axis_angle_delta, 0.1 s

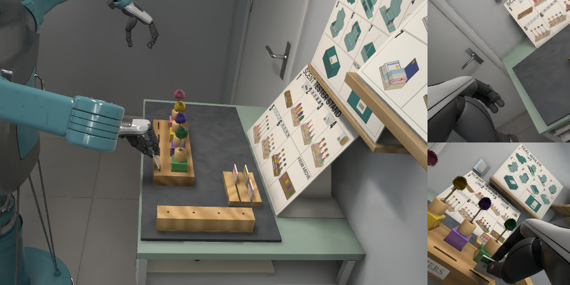R 477 -110 90, 56 2 -83, 82 -11 56, 0, tips 15 38 124, 17 51 125, 7 45 63. L 423 372 213, -1 0 -100, -99 -17 1, 50, tips 15 -14 124, 24 -79 125, 6 -79 125. Base. Camera 438 -1062 715, 17 84 -52, 98 -12 13

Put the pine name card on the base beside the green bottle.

right position: 0.0 0.0 -0.3; rotation: 0.27 -0.94 0.21 0.7; thumb: 0.1 0.8 -0.3; index: 0.2 -0.7 -0.3; middle: 0.0 0.0 0.0
left position: 0.0 0.0 0.0; gripper: 5.0; thumb: 0.0 0.0 0.0; index: 0.0 0.0 0.0; middle: 0.0 0.1 0.0
